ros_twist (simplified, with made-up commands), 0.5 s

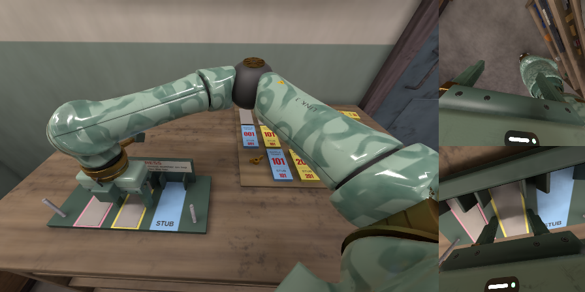R 483 -12 28, 0 -1 -100, -64 -77 0, 62. L 320 404 58, 0 0 -100, 0 -100 0, 110. Base. Head -37 41. Camera 200 -50 384, 60 -45 -66, -60 -80 0

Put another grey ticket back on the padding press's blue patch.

right_twist: {linear: {x: -0.002, y: -0.014, z: 0.122}, angular: {x: 0.00, y: 0.00, z: 0.00}}
right_gripper: {position: 0.062}
left_twist: {linear: {x: 0.000, y: 0.000, z: 0.000}, angular: {x: 0.00, y: 0.00, z: 0.00}}
left_gripper: {position: 0.110}
cmd_vel: {linear: {x: 0.000, y: 0.000}, angular: {z: 0.000}}
head: {pan: 0.00, tilt: 0.00}
